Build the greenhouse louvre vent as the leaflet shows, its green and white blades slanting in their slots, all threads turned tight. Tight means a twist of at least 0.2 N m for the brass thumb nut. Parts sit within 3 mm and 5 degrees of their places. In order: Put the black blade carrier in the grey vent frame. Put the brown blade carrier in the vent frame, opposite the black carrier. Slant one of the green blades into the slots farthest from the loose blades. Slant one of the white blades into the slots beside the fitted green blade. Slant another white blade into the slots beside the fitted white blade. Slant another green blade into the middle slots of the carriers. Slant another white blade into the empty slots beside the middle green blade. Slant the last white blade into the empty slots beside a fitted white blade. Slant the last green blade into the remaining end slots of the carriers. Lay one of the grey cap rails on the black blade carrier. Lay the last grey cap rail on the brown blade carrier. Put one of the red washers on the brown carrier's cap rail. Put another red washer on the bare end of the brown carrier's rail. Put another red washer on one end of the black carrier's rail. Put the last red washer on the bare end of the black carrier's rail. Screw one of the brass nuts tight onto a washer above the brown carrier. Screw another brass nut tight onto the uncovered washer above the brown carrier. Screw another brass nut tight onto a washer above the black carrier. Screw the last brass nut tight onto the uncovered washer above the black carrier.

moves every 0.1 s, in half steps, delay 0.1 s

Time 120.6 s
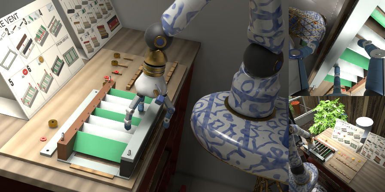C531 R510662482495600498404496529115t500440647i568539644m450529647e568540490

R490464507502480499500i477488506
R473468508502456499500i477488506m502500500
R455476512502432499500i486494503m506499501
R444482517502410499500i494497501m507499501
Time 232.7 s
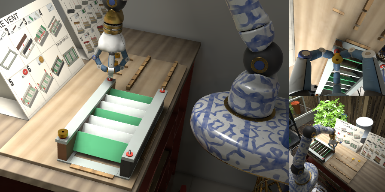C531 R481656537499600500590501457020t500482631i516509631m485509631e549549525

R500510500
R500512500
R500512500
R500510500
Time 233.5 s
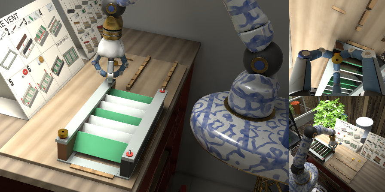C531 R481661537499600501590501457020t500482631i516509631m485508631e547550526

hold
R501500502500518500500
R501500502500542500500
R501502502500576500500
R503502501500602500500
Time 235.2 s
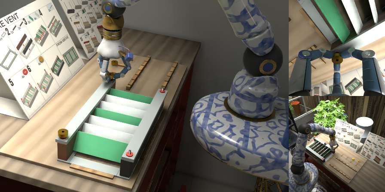C531 R481661537500600500400500492020t500482631i516509631m484509631e542551508

R502502499500616500500
R503500501500616500500
R501502502500616500500e488512464
R501502502500616500500
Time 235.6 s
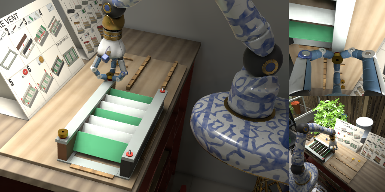C531 R481661536499600500428499570020t500482631i516509631m485509631e541553502

R500500500500618500500
R501502502500618500500
R501502502500616500500
R501500502500618500500
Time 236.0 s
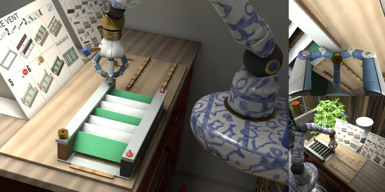C531 R481661536499600500504500600020t500482631i516509631m485509631e538556495

R501500502500618500500e484524461
R501502502500618500500
R500502500500616500500
R501500502499614498500t500508496i488496493m511493493
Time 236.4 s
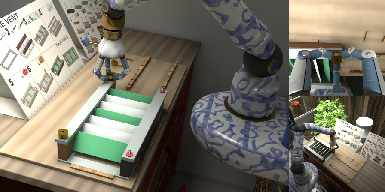C531 R481661536499600500578501563020t500482631i516508631m484508631e535560488

R501500502499592498500
R501500502500566500500
R501500502500538500500
hold
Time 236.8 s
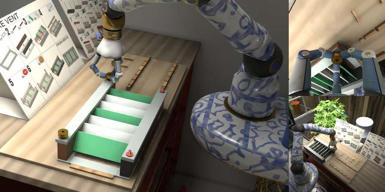C531 R481661536499600500600501500020t500482631i515509631m484508631e533564483

hold
hold
R500502500500492500500t500504498i494498497m506496497
R502502499500486500500t500501500i499500500m501500500
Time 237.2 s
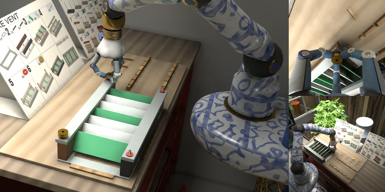C531 R481661536499600500600501494020t500482631i515509631m484508631e533565482

R502500499500478500500t500499500i501500500m500501500e502500499
R502502499500468500500t500498500i501500500m499501500
R501502497500458500500t500498500i502501500m499501500
R500500500500448500500t500498500m499501500
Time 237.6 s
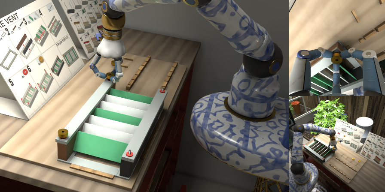C531 R481661536499600500600501509023t500480632i516510631m482509632e533564483

R500500500500424500500i502501500m499501500
R500500500500400500500
R502498499500388500500
R502498499500388500500
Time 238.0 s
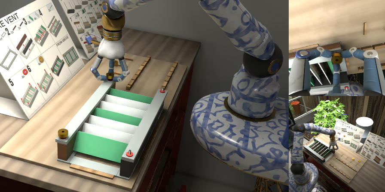C531 R481661536499600500581500559027t500478632i518511631m481510632e535561488

R500500500500388500500m499501500
R500500500500388500500t500499501i501500501e511484528
R500498500498386501500
R502498499498386501500
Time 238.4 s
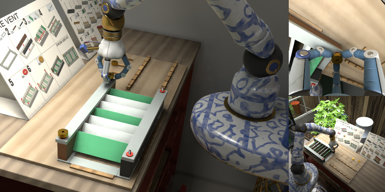C531 R481661536500600501513500599028t500478632i519511631m480510632e538556494

R501500502500390500500m500501500
R502500499500388500500m500501501
R500500500500386500500
R501498502500388500500e507492525
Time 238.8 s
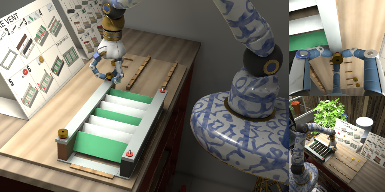C531 R481661536500600500436499577030t500477633i520511632m480511632e540553501

R501500502500388500500i501501500
R500500500498388501500
R500498500498388501500
R500498500500388500500
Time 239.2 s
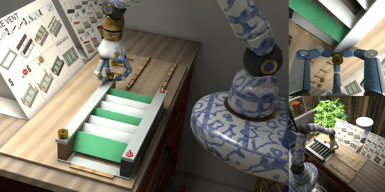C531 R481661536499600501400499506030t500477633i520512632m480512633e542552507

R500500500500388500500
R498500501500388500500
R498500501500388500500e505498520
R500498500500388500500
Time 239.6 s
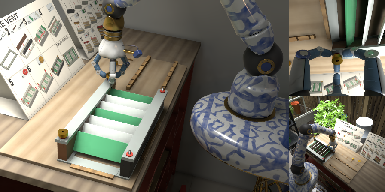C531 R481661537499600500428500431031t500477633i521512632m480512633e544551513

R500500500500388500500
R500500500500386500500
R500500500500390500500
R499498498500388500500
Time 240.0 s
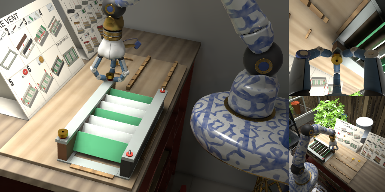C531 R481661537499600501501501400031t500477633i521512632m480512633e545550518

R500500500500388500500
R500500500500390500500
R500500500500410500500
R500500500500434500500e502502510
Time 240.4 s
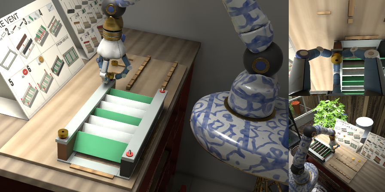C531 R481661537499600501573501432031t500477633i521512632m480512633e546551524

R500500500500464500500
hold
hold
hold
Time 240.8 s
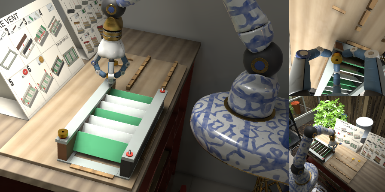C531 R481661536499600501591501458031t500477633i521512632m480512633e547551526

R500500500498504501500t500505500i496497500m505497500
R500498500498510501500
R501498502500514500500
R501500502500518500500t500499500i496498500m500500499
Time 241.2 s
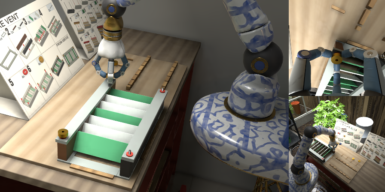C531 R481661536499600500589501455025t500480633i518510632m483510633e547551526

R501500502500526500500i499500500m501499499
R501500502500540500500t500503498i495498497m507496496
R500500500500572500500t500508496i491495494m512492493
R498500501500602500500t500511493i488493491m515490489
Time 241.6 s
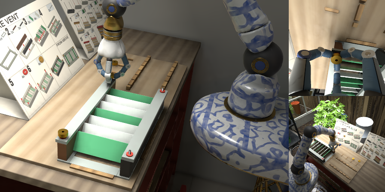C531 R481661537499600500579501438023t500479633i516509632m483511633e547551524

R501500502500618500500t500510494m513490490
R501498502500620500500
R502498504499620498500t500508495
R504498503499620498500m513491491e489502467
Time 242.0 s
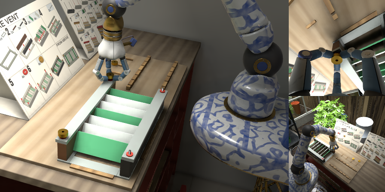C531 R481661537499600500511501401020t500482632i516508631m484509632e545550519

R503498501500622500500
R503498501500622500500
R503498501500622500500
R502498499499622498500
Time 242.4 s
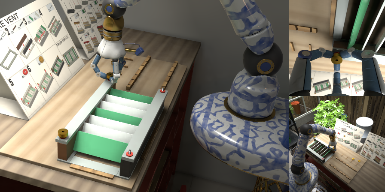C531 R481661537499600500431499428020t500482632i516508631m485509632e544551513

R502498499499620498500
R502498499500622500500
R502498499500620500500e490508465
R502498499500620500500
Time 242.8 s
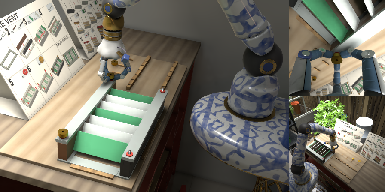C531 R481661537499600500400499508020t500482632i516508631m485509632e542552508

R501498497500622500500
R501498497500620500500
R499498498499622498500
R499498498500620500500
